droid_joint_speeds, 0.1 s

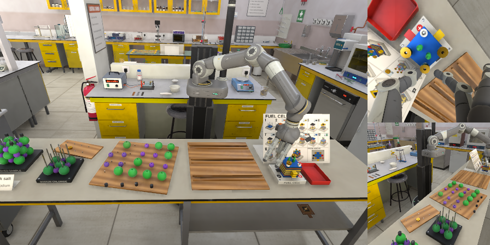R joints -56 64 -37 64 16 75 40, 614 427 125, -1 0 -100, 75 -66 -1, 29, tips 0 -29 176, 30 125 157, 0 23 178, -30 125 157. Torso joints 871. Base. Camera 1496 -38 775, -87 -5 -49, -8 100 3

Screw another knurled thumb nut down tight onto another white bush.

[0.09, -0.14, 0.30, 0.10, -0.21, -0.22, -0.98, 0.83, 0.000, 0.010, -0.001, 0.000, 0.000, 0.000, 0.000, 0.000, 0.000, 0.000, 0.000, 0.000, 0.000, 0.006, 0.000, 0.00]
